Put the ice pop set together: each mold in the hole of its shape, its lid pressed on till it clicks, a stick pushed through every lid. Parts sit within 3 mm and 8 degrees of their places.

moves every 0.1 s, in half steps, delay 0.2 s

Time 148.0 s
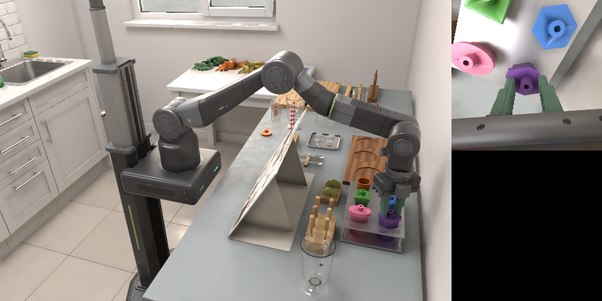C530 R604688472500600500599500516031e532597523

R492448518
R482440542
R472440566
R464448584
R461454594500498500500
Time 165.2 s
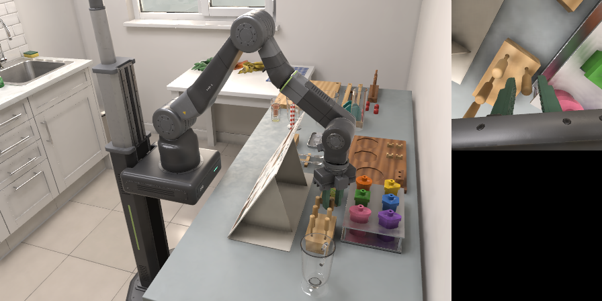C530 R566690486500600500594500533030e513569530

hold
hold
hold
R498496502
R498480502
R498458502
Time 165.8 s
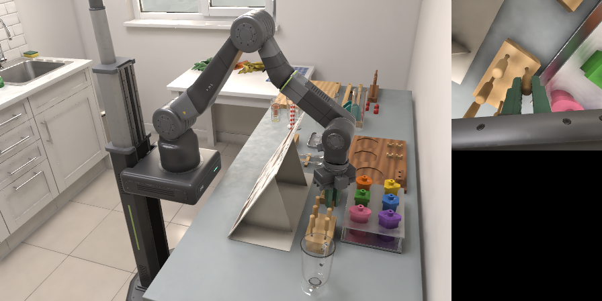C530 R566690486500600500594500533012e513569530

R498436502
R502422502
R516412508
R532410514
R552422522
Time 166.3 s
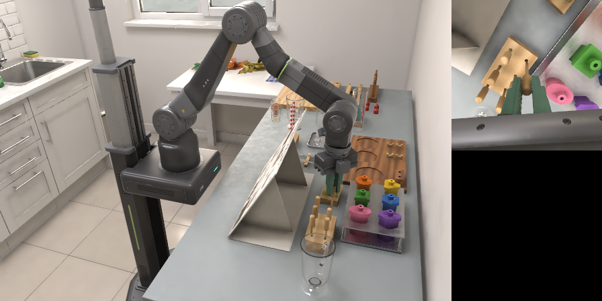C530 R568672487500600500594500533013e506562534

R568436530
R580454536
R586468538
R590484538
R592492541
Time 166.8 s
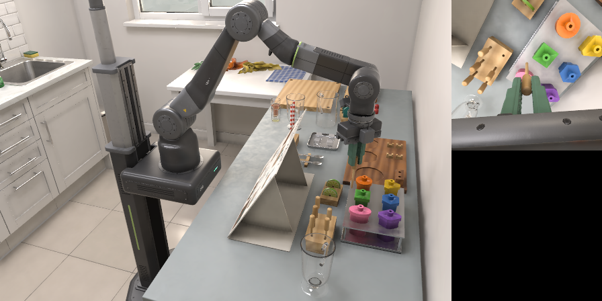C530 R587656495499600500594501533013e512565539

R590496540
R586498538
R574502532
R560508524
R540514516
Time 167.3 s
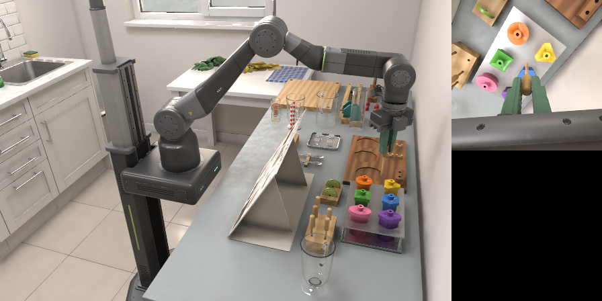C530 R611656505499600500594501533013e528579543

R524518510
R510510506
hold
hold
hold
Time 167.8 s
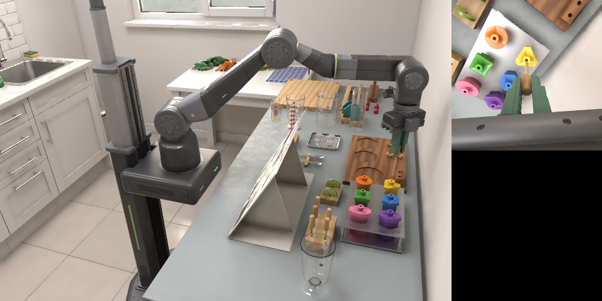C530 R617659508500600500594501533013e533586544

R498510498
R496518498
R496520500
R496518500
R498524500
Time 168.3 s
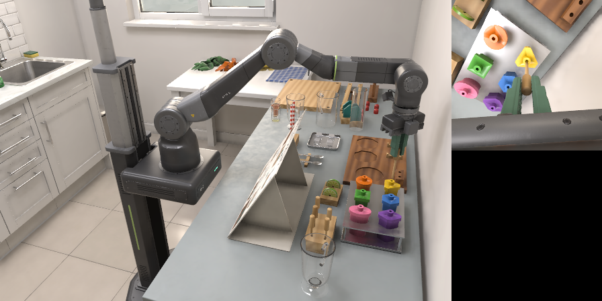C530 R617662508500600500594501533013e533586544

R498532500
R498540502
R498544500
R498546500
R496546500
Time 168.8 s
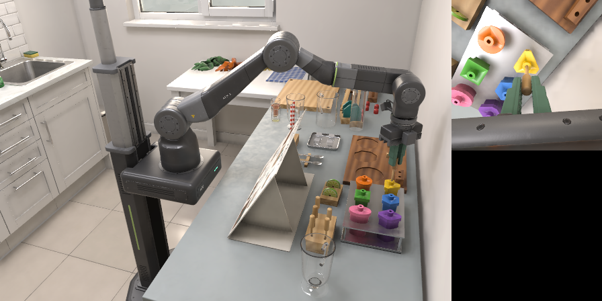C530 R617672508500600500594501533013e535589543

R498534500502500498500
R498522500
R498512500
R496508500
hold
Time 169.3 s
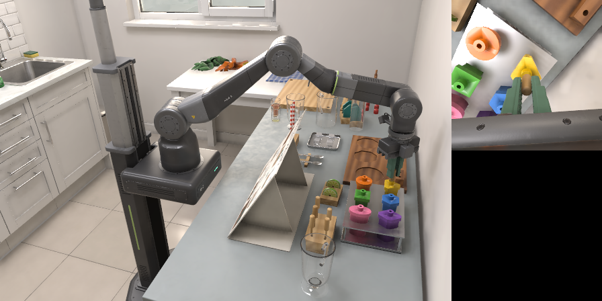C530 R617681508500600501594500533013e536592543

hold
hold
R498500500500500500514
hold
hold
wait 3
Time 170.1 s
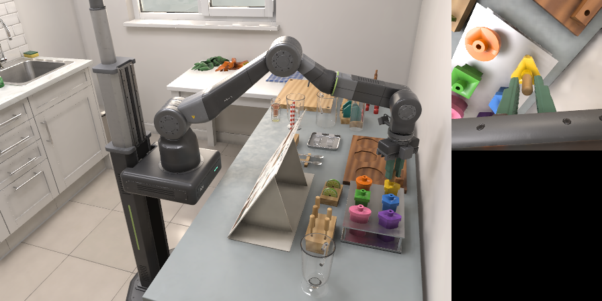C530 R617681508500600501594500533027e536592542

R498486502
R498468500
R486450496
R464442490
R436452484
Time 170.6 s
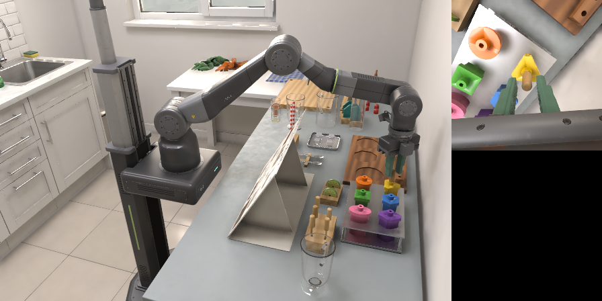C530 R616676508500600501594500533027e534589543

R410480476
R398502471
R394510469
R396512469
R394512469
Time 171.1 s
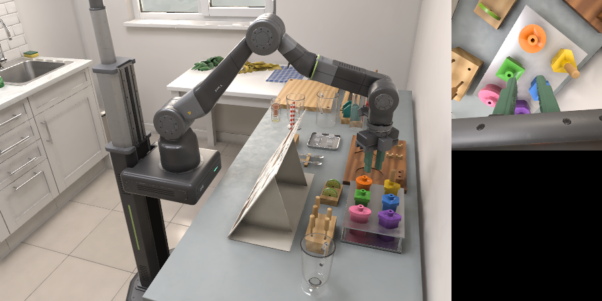C530 R593671501501600501594499533027e519571540

R396510471498500502500
R398510473
R406512475
R420514478
R440518484
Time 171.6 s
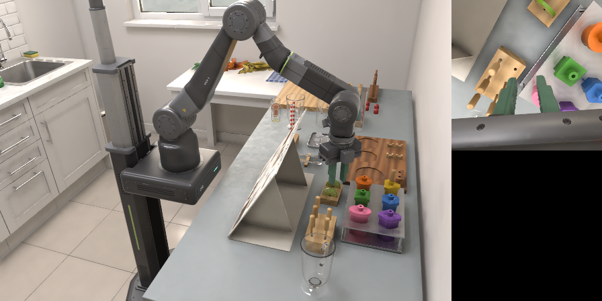C530 R566675493500600500594500533027e505561537

R460522490
R478520496
hold
hold
hold
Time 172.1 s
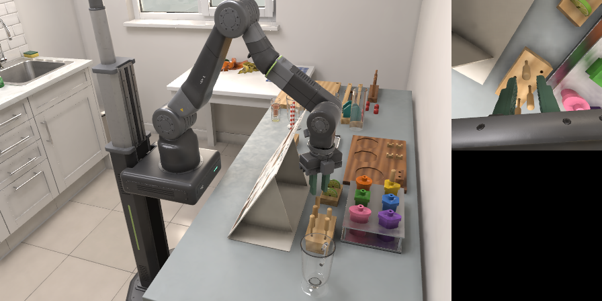C530 R557679490500600500594500533027e503559535

hold
R498514500
R498528500
R498538500
R498538502
R498532502
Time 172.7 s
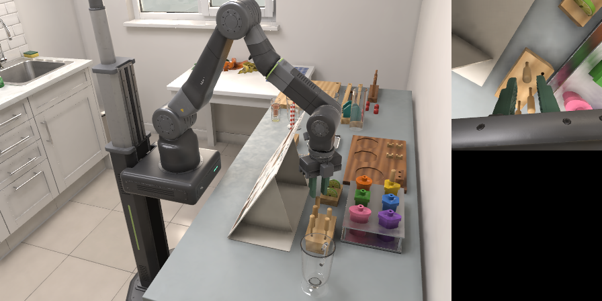C530 R557683490500600500594500533027e505562533

R500520502
hold
R498500502
hold
hold
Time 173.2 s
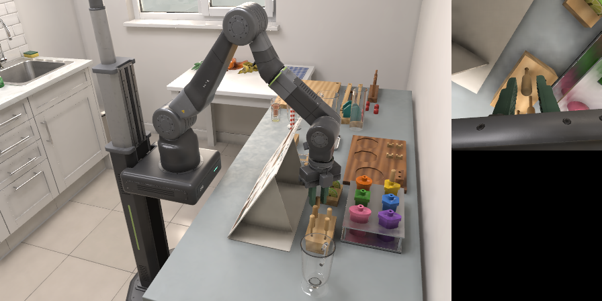C530 R557690490500600500594500533027e508564532

R500500500500502500473
hold
R498498500
hold
hold
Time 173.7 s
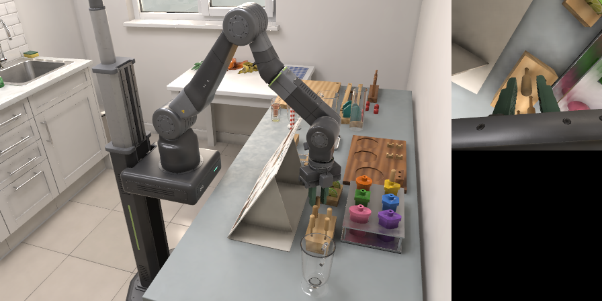C530 R557690490500600500595500532027e508564532

hold
R498496502
R498480502
R498458502
R500434502
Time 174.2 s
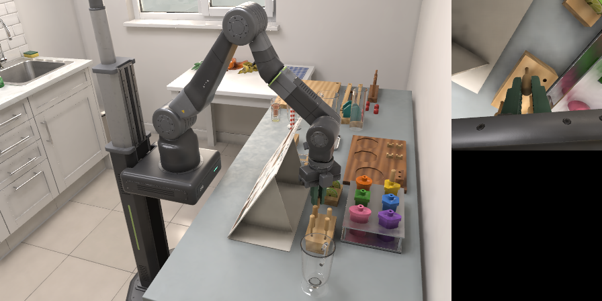C530 R557689490500600500595500532012e508564532

R504418504
R520414514
R540422526
R562440538
R578456548
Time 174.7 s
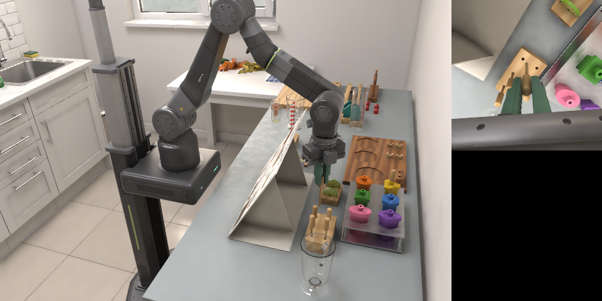C530 R561668493500600500595500532012e500557539

R584464552
R584466552
R582470550
R580478550
R570488544
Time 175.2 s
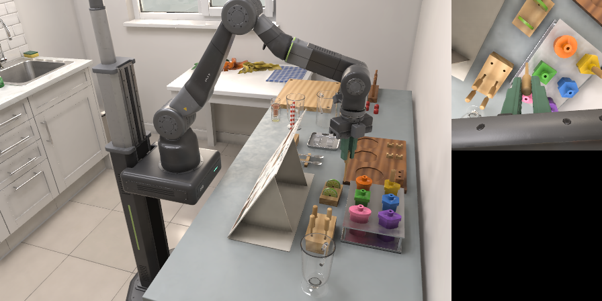C530 R584658506499600500595501532012e509561545

R558498536500498498500
R540508524
R524516516
R510512508
hold
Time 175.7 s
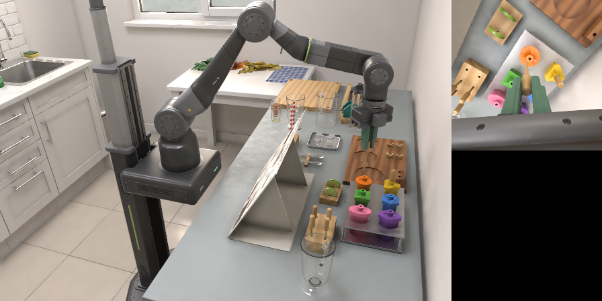C530 R598658515500600500594500533012e517567548

hold
hold
R498498500
R498504500
R498512498
R496518498502500502500
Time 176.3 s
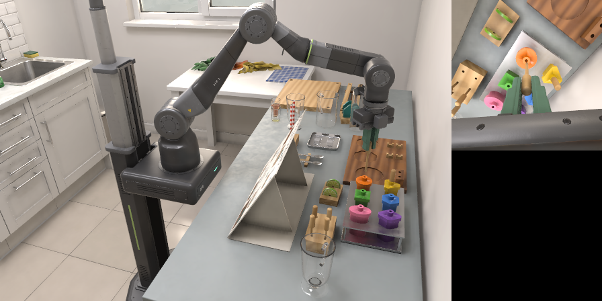C530 R599659516500600500594500533012e518568548

R496520498
R498522500
R498526500
R498534502
R498544500
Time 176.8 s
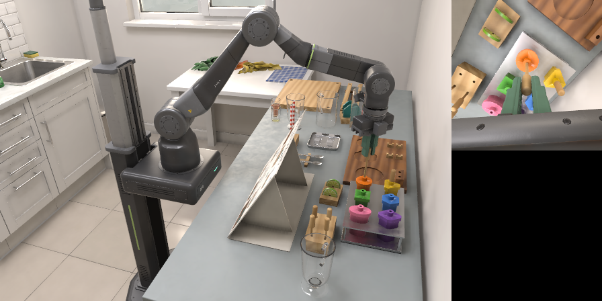C530 R598666515499600501594501533012e520570548

R498548500
R498546500
R498540500
R498528500
R498518500
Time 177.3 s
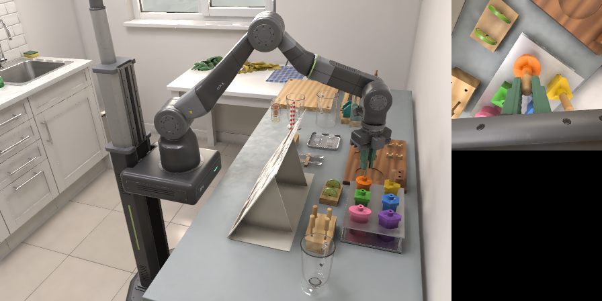C530 R599677515499600501594501533012e523574547

R498510500
R498504502
hold
hold
hold
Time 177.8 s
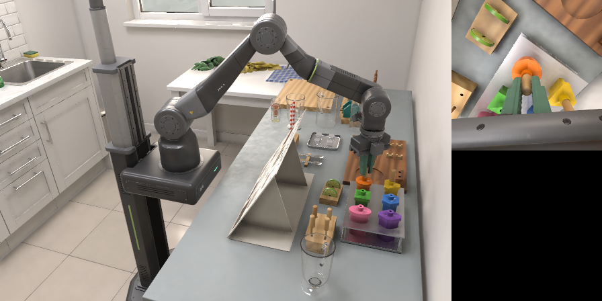C530 R599681515499600500594501533012e525575547

R498500500500500500515
hold
hold
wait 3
R496486500500500498500
R496466500
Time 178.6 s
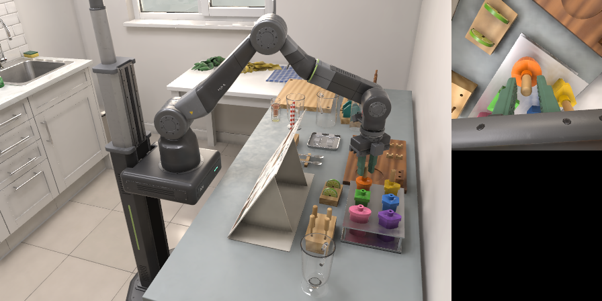C530 R599681515499600500594501533027e525576547

R488448488
R472442470
R452456450
R432486434
R424508422
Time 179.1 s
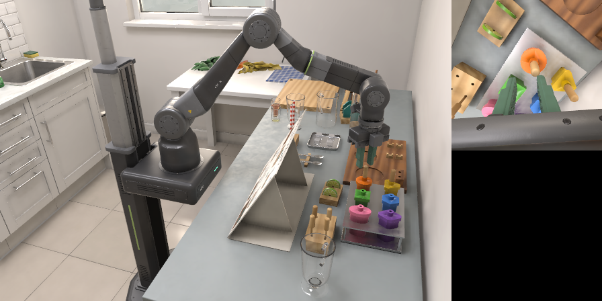C530 R593670509500600500594500533027e518569544

R422514420
R424514422
R424512422
R430514428
R440518440
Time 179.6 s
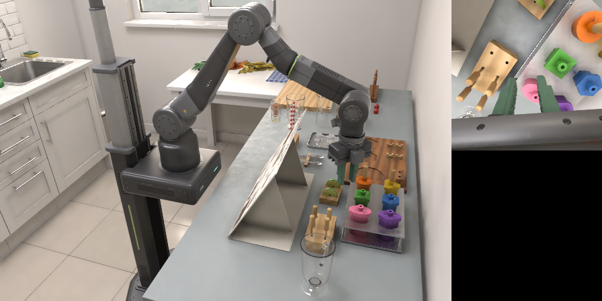C530 R573673487500600501594500533027e509565534

R454520456
R470524472
R484520486
R494510496
hold
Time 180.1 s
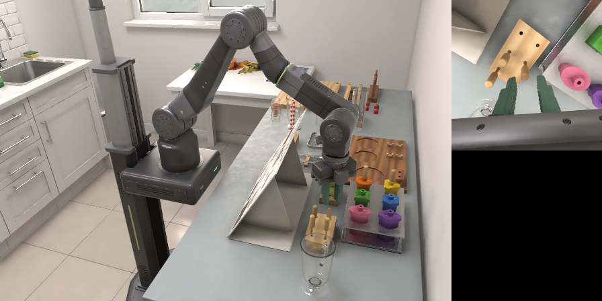C530 R562679476500600501594500533027e507566527

R498498502
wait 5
R500512504
R500526504498500500500
R500536502
R498538500
